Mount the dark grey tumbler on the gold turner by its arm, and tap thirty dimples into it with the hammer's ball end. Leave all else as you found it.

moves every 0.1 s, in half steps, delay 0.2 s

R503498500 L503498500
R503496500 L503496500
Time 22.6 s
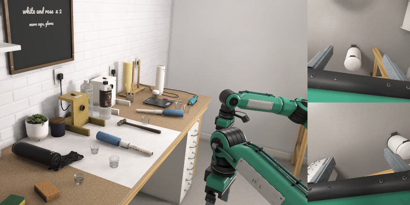C519 R591647549499600500444500417110e682607566 L557637420501600500444500417110e610606347

R504490501e495496496 L503490500e496490505
R504480501e497486498 L504480501e496480505
R504472501e497476498 L504470501e496472505
R504464501e495470496 L504464501e496464505
R503458500e495464496 L502456501e496458505
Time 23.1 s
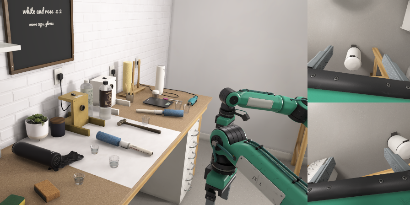C519 R591645549500600500444500417110e682606566 L557635420501600500444500417110e610604347

R503450500e494458495 L503448502e498452506
R503444500e495456494 L504442501e498450506
R504444501e495456494 L504446501e498452506
R504452501e495460496 L503452500e496456505
R502458501e495462496 L503456500e498456503
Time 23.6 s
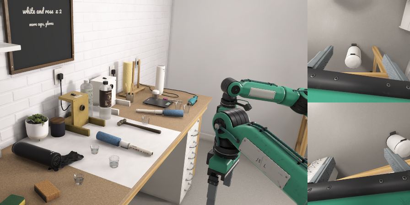C519 R591632549500600500444500417110e682595565 L557622420501600500444500417110e610593347

R502458501e495460496 L503456500e498456503
R503454500e495460496 L504454501e496456505
R506452499e495460496 L504452501e496454505
R504456501e495460496 L504454501e498454503
R504454501e495458496 L503454500e498454503
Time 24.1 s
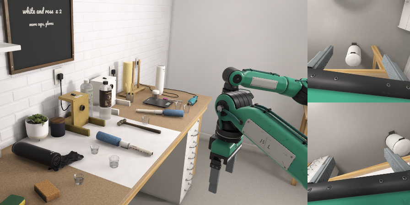C519 R591621549500600500444500417110e682583565 L557611420501600500444500417110e610582347

R504452501e495458496 L503452500e496454505
R503452500e495458496 L503452500e496454505
R504454501e495460496 L504454501e496454505
R504456501e495462496 L504456501e496456505
R504454501e494460495 L504452501e498454506
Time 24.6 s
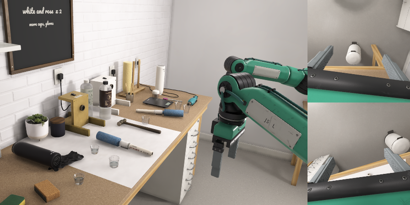C519 R591609549500600500444500417110e682572565 L557599420501600500444500417110e610570347

R503456500e494462495 L504454501e496456505
R503454500e494460495 L504454501e496454505
R504454501e495460496 L503454500e496454505
R504456501e495460496 L503456500e496454505
R504456501e495460496 L504454501e496454505
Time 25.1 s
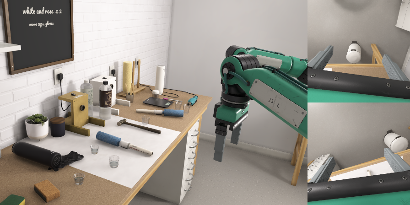C519 R591598549500600500444500417110e682560565 L557588420501600500444500417110e610559347

R504456501e494460495 L504454501e496454505
R504454501e494460495 L504452501e496454505
R504454501e494460495 L504454501e496454505
R504456501e494462495 L504456501e496456505
R504458501e494462495 L504456501e496458505
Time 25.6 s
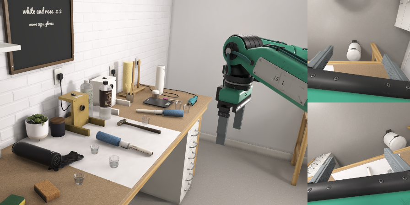C519 R591586549500600500444500417110e682549565 L557576420501600500444500417110e611547347

R503458500e494464495 L504456501e496458505
R503458500e492464497 L503458500e496458505
R504462501e494464498 L503462500e498458503
R504470501e496468499 L504470501e496464502
R504480501e496480499 L504480501e496474505
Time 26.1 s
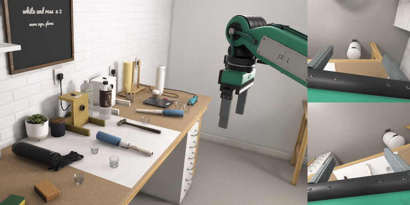C519 R591576549500600500444500417110e682538565 L557565420501600500444500417110e610536347

L503488502
R504496501
hold
hold
hold
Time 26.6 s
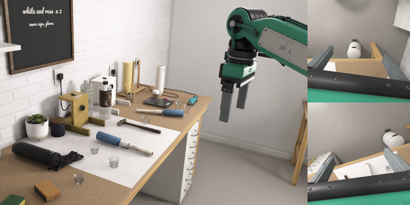C519 R591573549500600500444500417110e682533566 L557563420501600500444500417110e610531347

hold
B502499500
B506498501
B511497502
B515496502
B519494503
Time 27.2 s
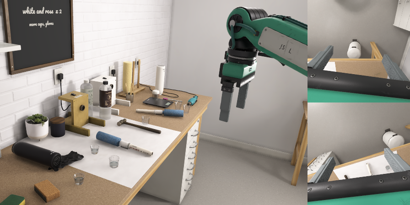C519 R591572549499600500444500417110e682533567 L557562420501600500444500417110e610531347

B523493504
B527492504
B531491504
B534489505
B538488506
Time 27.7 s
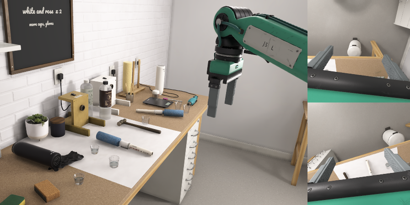C519 R582573556500600500445500416110e673533574 L550562427501600500445500416110e604531355

B541488507
B545487507
B547486507
B550485507
B552484508
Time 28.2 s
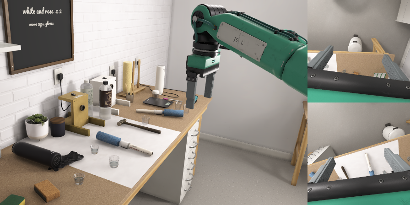C519 R566572569500600500447500415110e657533589 L537562439501600500447500415110e592531368

B554483508
B556483509
B557483509
B560482509
L503498500 B561482509
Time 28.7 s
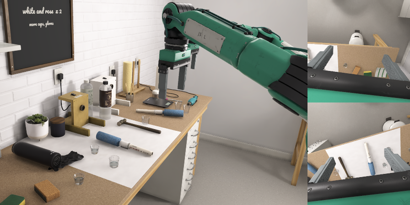C519 R545573587500600500449500414110e635533609 L519562456501600500450500414110e577531386

B561482509
B560482509
B560482509
B561482510
B561482510
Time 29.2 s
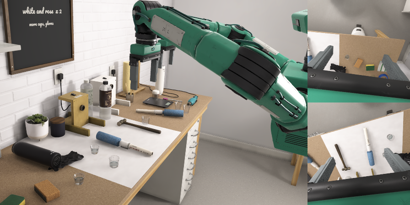C519 R519573606500600500452500412110e608533631 L497562474501600500452500412110e558531406

B558482509
B557483508
B556483508
B555484508
B553484509
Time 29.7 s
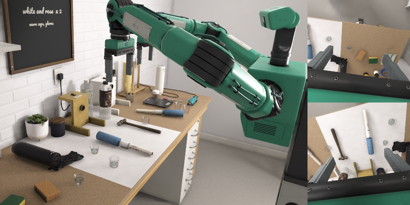C519 R493573623500600500455500411110e581533652 L475562491501600500455500410110e538531425

B550485508
B548485507
B545487507
B542488507
B538489506
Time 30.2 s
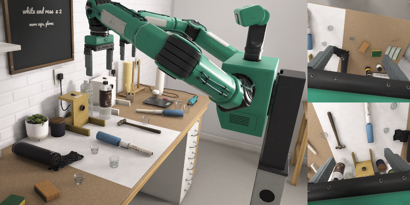C519 R470573638500600500458500409110e557533669 L456562505501600500458500409110e521531441

B535489505
B531490505
B527491504
B523493503
B520494503
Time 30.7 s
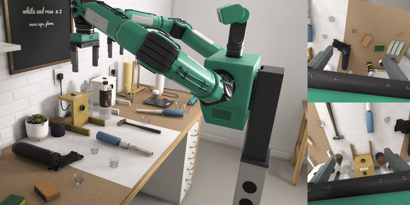C519 R452573648500600500460500408110e540533681 L442562515501600500460500408110e508531452

B516496503
B511497502
B507498501
hold
hold
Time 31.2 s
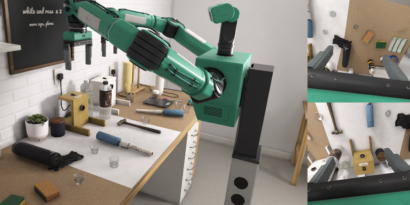C519 R444573653500600500461500408110e531533687 L435562520501600500461500408110e502531458

hold
hold
hold
hold
hold
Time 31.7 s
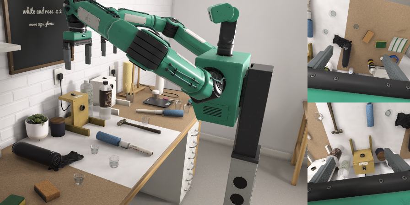C519 R444572653499600500461500408110e530533687 L435562520501600500461500408110e501531458

hold
R506498499500498500470 L504498501500500500496
R507506498500490503500 L498510506e486510505
R509518494500480503500 L490524513500500503500e479522504
R514534488501464506500 L480548523501500506500
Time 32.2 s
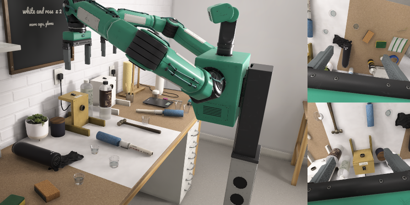C519 R444573653500600500461500408098e530533687 L435562520501600500461500408106e501531458

R520548480500448507500 L470568533504500508500e471532508
R525560474500432510500 L462588539504502511500e466536512
R527568471499420512500 L456600544504502511500e463538515
R528572466497416510500 L455604546504500511500e460540520
R529572465496416512500 L452606546504500511500e459538524
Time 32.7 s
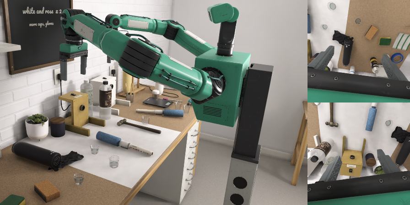C519 R447583649494600499498499400080e532537694 L428577526496600502461500408106e495538459

R531572463494418511500 L452606546505500514500
R532572464493416510500e501558528 L452606546505502514500
R532572464490418507500e497564523 L454604548506502512500
R534572463490416507500e495564516 L452604546506500512500
R534572463488418506500e495570514 L452604546506500512500
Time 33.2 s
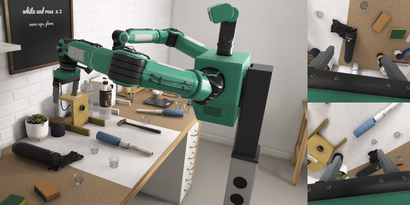C519 R454602639488599489567500426080e534550703 L415605538487599506460500408106e486547465

R535572464486416505500e491570506 L452606546503502512500e455550546
R537570465486416502500e487570497 L453604545503502510500
R537572465487416500500e484570491 L457606540504500508500
R537570465488418499500e479568481 L462594534
R538570466487418497500e476562472 L472580527
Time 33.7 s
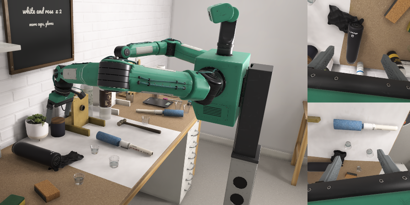C519 R462621630498596473600499492080e533567707 L402633549479597509460500409106e475557476

R543574467488416496500e472560464 L482562517
R540570470489418494500e472552458 L490536507
R541574469490420493500 L498516503
R539574469492428494500 L502502501
R541582469495444494500
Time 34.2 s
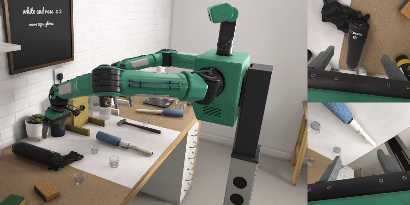C519 R471640621524593471578499562080e527582700 L395653555477597511460500408106e469565485

R543588467496460495500e484550458
R540588470498478499500e491548468
R537582475500490500500e499544479 L502496501
R529562482
R521538489
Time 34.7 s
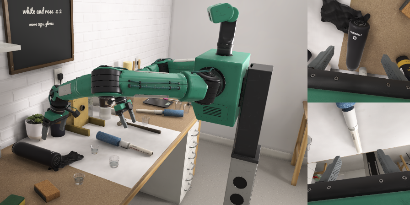C519 R481662612540590482543500590080e522595689 L395653555476597511460500408106e468565486

R511516496
hold
hold
hold
hold
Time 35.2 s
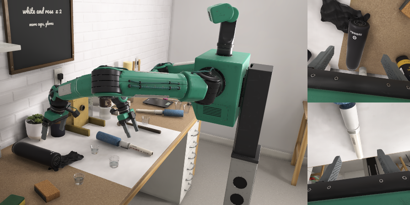C519 R485672610540590482542499591080e523601688 L395653555476597511460500408106e468565486

R503498502
R505496504 L506496502
L508494503
hold
R504498501
L503498500
R503500500499500502485
R505508496 L495506504
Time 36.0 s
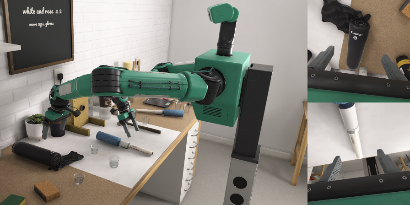C519 R485672610540590482542499591080e523601688 L395653555476597511460500408106e469565486

R510520493500502500500 L484518511
R520538487 L467538520
R524554485500502500500 L452554526
R529562485e505534486 L443566529499500502500
R530562487e505532486 L440568530
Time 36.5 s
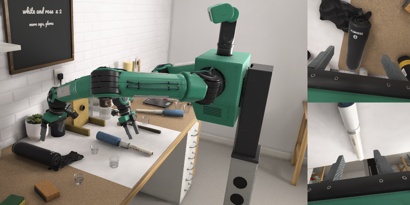C519 R487676608540590482543500590065e524604688 L392657557477597511460500408106e466568490

R527554488e506528489 L444570530
R523544490 L452572526
R518530493 L464572521
R512518497 L472574514
L480566510
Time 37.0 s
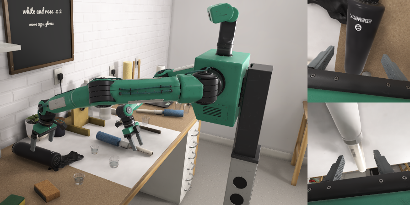C519 R493691605540590481543500590065e525611685 L377676564477597510460500408106e461584511

L487556507
L494536505
R503498500 L500520503
L503506502
hold
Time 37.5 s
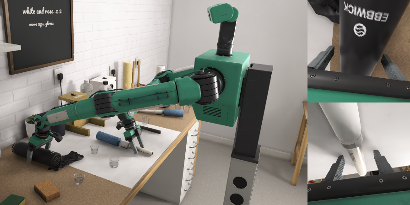C519 R494694604539590481543500590065e526613685 L371693567477597510460500408106e462600526

hold
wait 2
L506494499
L506492499
hold
hold
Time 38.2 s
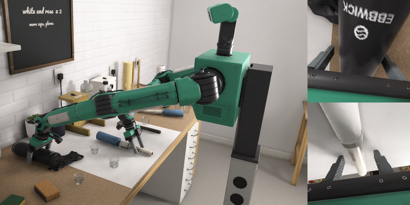C519 R494694604539590481543500590065e526613685 L371694567476597510460500408106e463602528

hold
R502498501500500500460 L506496499500500500460
R502498501500500500460 L507496500500500500460
R503498500500500500460 L507496500500500500460
R504498501500500500465 L504494501500500500460
L504494501499500502490
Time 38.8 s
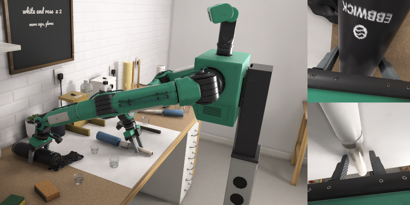C519 R494694604540590481543500590035e526613685 L371694567477597510460500408076e463601527

L504494501499500502490
L506494499500500500490
hold
hold
hold
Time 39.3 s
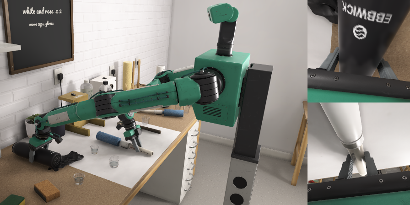C519 R494694604540590481543500590026e526613685 L371694567476597510460500408076e463601527

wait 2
R502494501 L507492500
R502488501 L507486500
R502474501 L507470500e497480498
R500454503499504502500 L510450500e493460482
R496438509500512500500 L520432503
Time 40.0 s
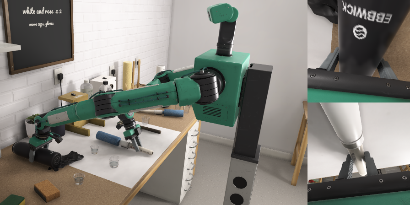C519 R494692604540590481543500590026e526613685 L371693567477597510460500408076e462601527

R488432519503526500500 L542422504
R480438530504542498500e514472541 L567422508
R470452540502558497500e522474550 L594430512
R461464548501572496500e530482553 L615440517
R456470554502578494500e534486554 L627446519
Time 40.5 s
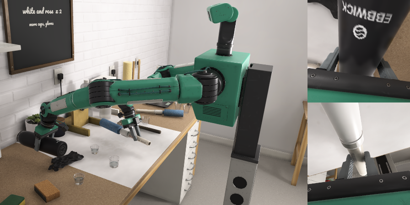C519 R491678609535590474563498578026e527606692 L380677568476596510460500408076e461584512

R454474558502582494500e537490551 L631450519
R454474558502582494500e538488549 L634452519e518474443
R454474560501582496500e538486546 L631450519e518484451
R454476560501580496500e537486544 L632450518e516478462
R456478564499582494500e537484541 L631448519e514470475
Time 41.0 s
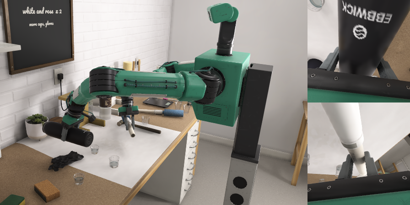C519 R478671623515589456598492517026e537601707 L412663572476596510460499408076e465568494

R456480567499582494500e535484537 L633450521e509474484
R459482570496582495500e535484534 L631452522e506476489
R459482570495582496500e533482530 L633454521501502498500e506476499
R460482572495582496500 L633456521e501476508
R459480574495582496500 L634456519e497478520
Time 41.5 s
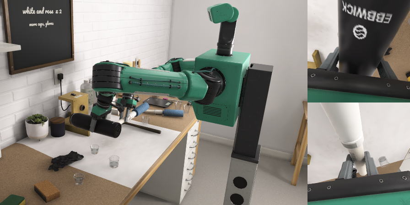C519 R466666640485588454583487446026e547597718 L445651577476596510460500408076e469561486

R460480572495582496500 L633456521e492478534
R461480574496582499500 L631454522e489474544
R461480574494582501500 L625458520e488474556
R463482575494582501500 L612462518e488476559
R464482573494580501500 L593468513e490478556
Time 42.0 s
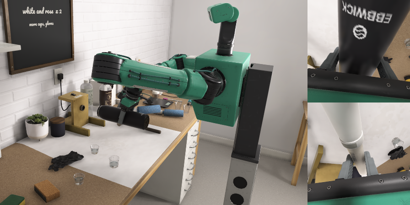C519 R455661659458586472526481405026e553591724 L479640582476596511460500409076e468554491

R469482567496570502500 L566478510
R477486550496556502500 L538486506
R485490533497540500500 L518492503
R493492520499524502500
hold
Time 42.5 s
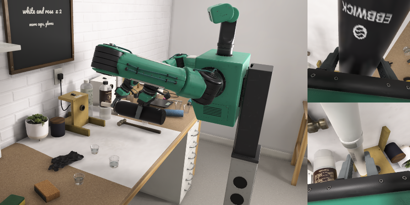C519 R446657676447585497467476409026e554590724 L496634584476597511459500409076e466549502

R502496501500502500500
R503498500
hold
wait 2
R502498497 L501500498
R504498495
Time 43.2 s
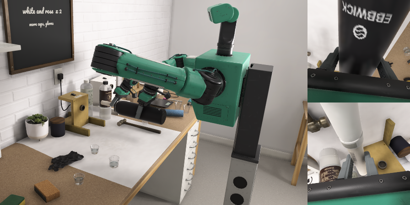C519 R445657677447585500461476411026e553591724 L496634585477597511459500409076e466549503

hold
hold
hold
R494496495496500495500
R480496490496498489500
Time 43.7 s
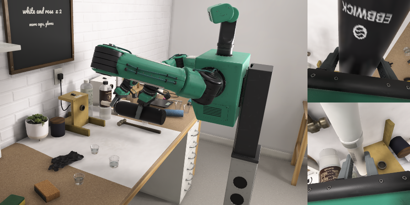C519 R446657677447585500461476411026e553591724 L496635585477597511459500409076e466550503

R463496482492496481500
R451496475489494474500
R442494471487492470500
R439494468487492470500
R440494470487492470500
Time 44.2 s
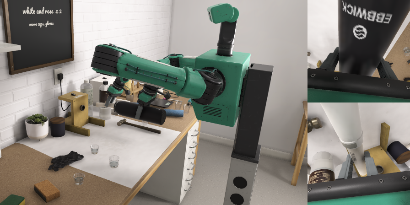C519 R437657673461592493460476412026e544590717 L496635585476597511459500409076e466550503

R446492472488494473500
R461492478490496480500 L504496498
R474494488495498486500
R480496500498498493500
R482496507
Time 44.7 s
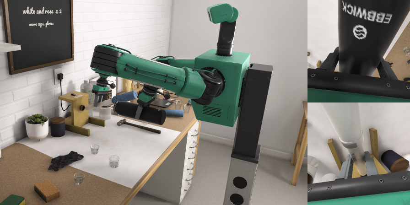C519 R423656666484597481460476412026e525591695 L496635584477597511459500409076e466550503

R488498509
R492496507
R498494503
R500492503
R503490502500502503500
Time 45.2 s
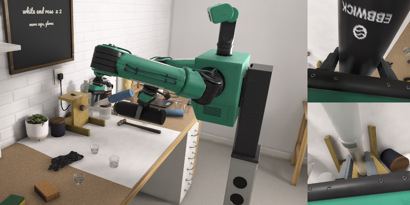C519 R418656667486597480460476411026e519591685 L496635584477597511459500409076e466550503

R503490502502502507500
R500498503508504516500
R500508500512508527500e526500548 L504496501
R502514497515508534500
R502514497513508533500
